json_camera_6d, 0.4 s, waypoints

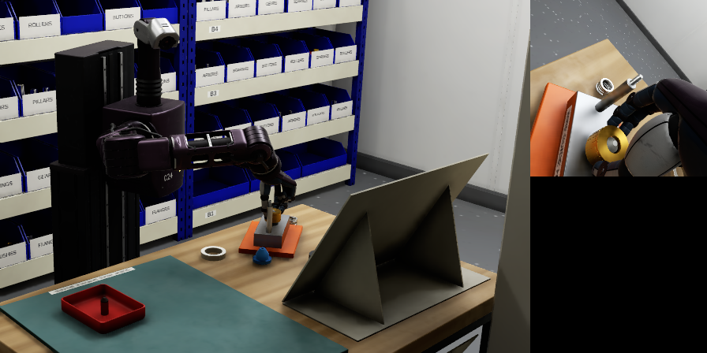R 18 76 1959, -3 95 31, 56 -24 79, 32, tips 12 16 105, 20 60 105, 5 61 105, -8 34 55, -18 32 50. Base. Camera 759, 4 -95 -31
{"arm": {"position": [0.018, 0.076, 1.959], "rotation": [-0.825, -0.203, 0.527, 0.564, -0.240, 0.790], "gripper": 0.032, "thumb": [0.012, 0.016, 0.105], "index": [0.020, 0.060, 0.105], "middle": [0.005, 0.061, 0.105], "ring": [-0.008, 0.034, 0.055], "little": [-0.018, 0.032, 0.050]}, "base": [0.000, 0.000, 0.000]}

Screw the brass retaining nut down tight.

{"arm": {"position": [0.019, 0.077, 1.958], "rotation": [-0.455, -0.294, 0.840, 0.890, -0.111, 0.443], "gripper": 0.017, "thumb": [0.013, 0.019, 0.104], "index": [0.020, 0.056, 0.105], "middle": [0.005, 0.058, 0.104], "ring": [-0.008, 0.034, 0.055], "little": [-0.017, 0.032, 0.050]}, "base": [0.000, 0.000, 0.000]}
